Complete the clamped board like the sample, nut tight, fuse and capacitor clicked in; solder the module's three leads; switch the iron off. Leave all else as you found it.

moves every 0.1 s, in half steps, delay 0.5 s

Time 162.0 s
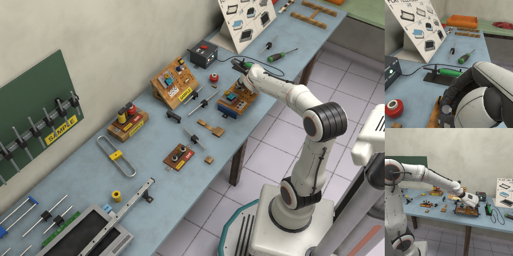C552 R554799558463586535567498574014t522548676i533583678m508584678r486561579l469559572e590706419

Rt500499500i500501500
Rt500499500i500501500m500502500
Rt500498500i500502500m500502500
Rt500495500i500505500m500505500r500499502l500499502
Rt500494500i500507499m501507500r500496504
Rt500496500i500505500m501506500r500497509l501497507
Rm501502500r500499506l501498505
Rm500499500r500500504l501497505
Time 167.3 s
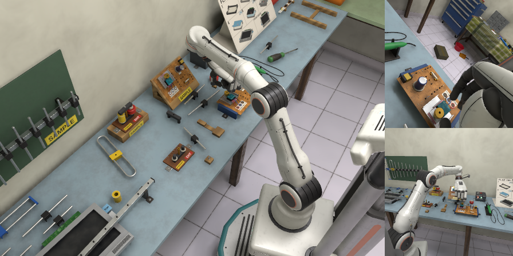C552 R536792542500600500596500473024t524535655i524598656m509561606r486557593l470556584e560726460

R503496498
Rm500500501
hold
R500500497
R502508499
R500522500
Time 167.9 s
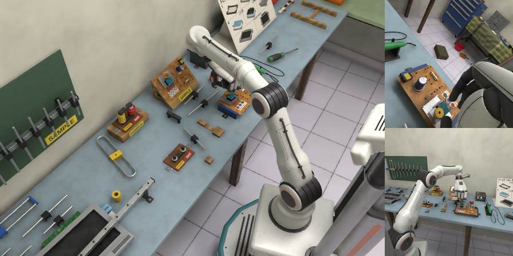C552 R536792542500600500596500473020t524538655i524595656m509562605r486557593l470556584e560726460

R501532502
R503534500
R503528500
R502522499
R500512497
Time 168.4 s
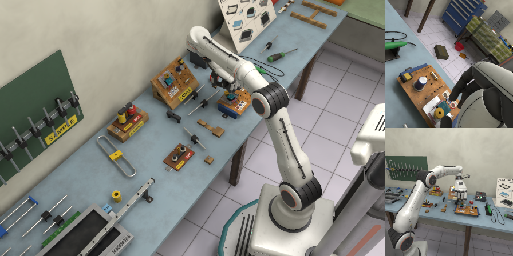C552 R536793542500600500596500473020t524538655i524596656m509562606r486557593l470556584e560726460

R502504499
hold
hold
hold
Rt501505500i501496501
